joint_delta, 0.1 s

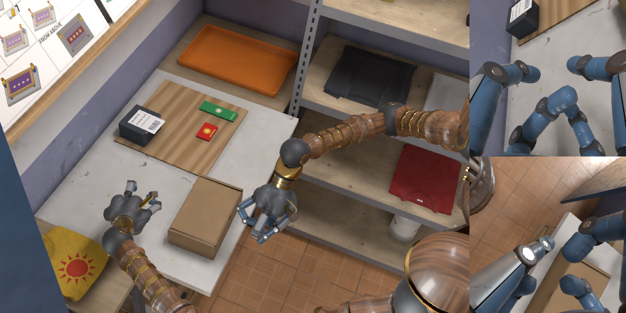R joints 57 51 -100 125 63 -76 68, 500 -3 194, 1 50 -87, 100 -2 0, 15, tips 0 0 179, 34 0 132, 0 34 133, -34 0 133. L joints 32 51 -70 59 99 -44 25, 911 52 164, 41 -76 -50, -88 -47 0, 0, tips 0 47 179, 27 0 179, 0 27 135, -40 0 179. Torso joints 523. Base. Camera 241 833 1555, 26 -60 -76, -88 -48 7

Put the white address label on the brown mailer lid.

R501500499501500500500501t500500499i500500500m500500500r500500500 L501500498502498501503501i500500500m500500496r500500501 B536487472
